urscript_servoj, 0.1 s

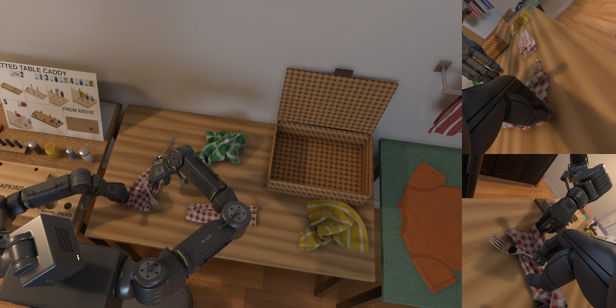R joints 65 43 -77 96 105 -70 -65, 455 -100 80, 0 0 -100, -35 94 0, 21, tips 13 23 104, 17 56 106, 4 56 106, -11 57 102, -23 58 92. L joints 36 42 -60 119 62 -63 -17, 381 46 31, 0 0 -100, -18 98 0, 0, tips 12 -36 105, 18 -44 106, 3 -43 106, -10 -38 102, -23 -40 92. Torso joints 694. Base. Camera -51 -435 1420, 45 6 -89, 15 -99 1
servoj([1.1409, 0.7433, -1.3418, 1.6734, 1.8315, -1.2199, -1.1403]) # right
rq_move(189) # right
set_thumb([0.013, 0.023, 0.104]) # right
set_index([0.017, 0.056, 0.106]) # right
set_middle([0.004, 0.056, 0.106]) # right
set_ring([-0.011, 0.057, 0.102]) # right
set_little([-0.023, 0.058, 0.092]) # right
servoj([0.6348, 0.7282, -1.0554, 2.0836, 1.0866, -1.0927, -0.2963]) # left
rq_move(255) # left
set_thumb([0.012, -0.036, 0.105]) # left
set_index([0.018, -0.044, 0.106]) # left
set_middle([0.003, -0.043, 0.106]) # left
set_ring([-0.010, -0.038, 0.102]) # left
set_little([-0.023, -0.040, 0.092]) # left
set_torso([0.694])
set_base([0.000, 0.000, 0.0000])

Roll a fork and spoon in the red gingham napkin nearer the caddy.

servoj([1.1310, 0.6884, -1.3758, 1.6643, 1.8264, -1.2353, -1.2064]) # right
set_thumb([0.013, 0.023, 0.105]) # right
set_ring([-0.011, 0.058, 0.102]) # right
servoj([0.6334, 0.7281, -1.0560, 2.0821, 1.0858, -1.0905, -0.2979]) # left
set_thumb([0.017, -0.072, 0.083]) # left
set_index([0.015, -0.022, 0.095]) # left
set_middle([0.004, -0.031, 0.100]) # left
set_ring([-0.010, -0.039, 0.102]) # left
set_torso([0.695])
